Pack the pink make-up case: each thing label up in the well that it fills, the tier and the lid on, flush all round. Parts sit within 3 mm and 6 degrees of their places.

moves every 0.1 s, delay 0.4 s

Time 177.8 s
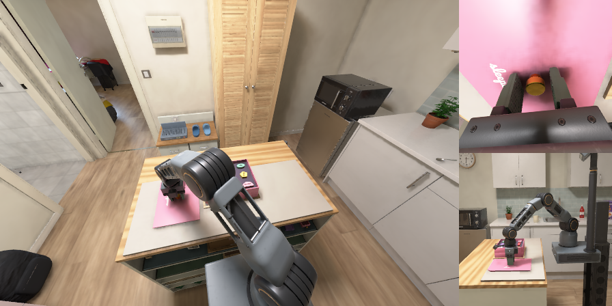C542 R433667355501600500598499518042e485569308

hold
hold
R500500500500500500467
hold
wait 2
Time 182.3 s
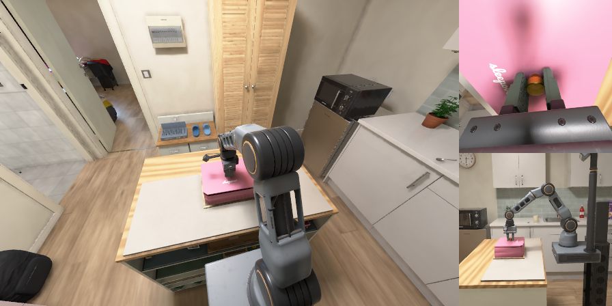C542 R495646376500600500481500598025e518552307

R500504500
hold
hold
R500501500500500500513
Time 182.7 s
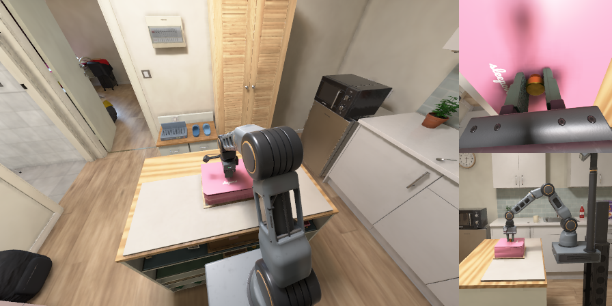C542 R495648376500600500482500598025e517552308

hold
hold
hold
hold
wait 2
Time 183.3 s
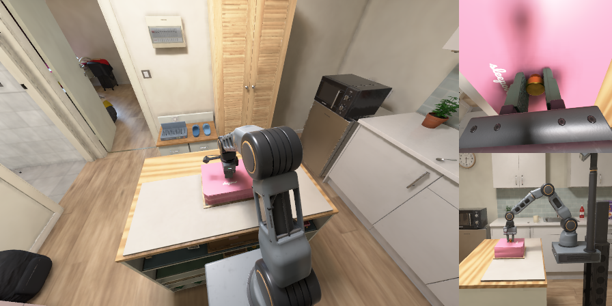C542 R495649376500600501482499598036e517552308

hold
R500488500
R500476500500500500540
R501471499500500500540
R501469498500500500540
R501465496500500500540
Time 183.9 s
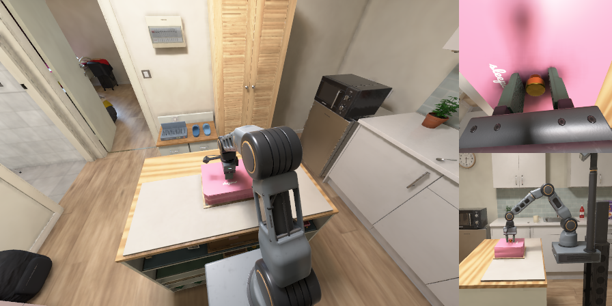C542 R495649376500600500482500598038e518552307

R502463492499500500540
R505468486499500500538
R507478482
R507489481
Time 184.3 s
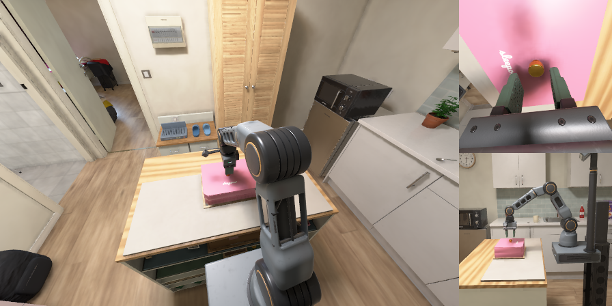C542 R495635375500600501482499598051e520548300

R505497483
R503500490
hold
hold
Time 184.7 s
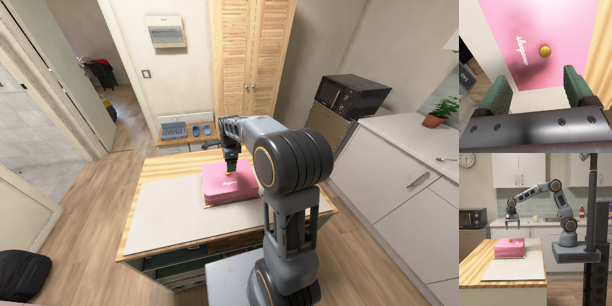C541 R498623368500600500482500598092e523544291

hold
hold
hold
hold
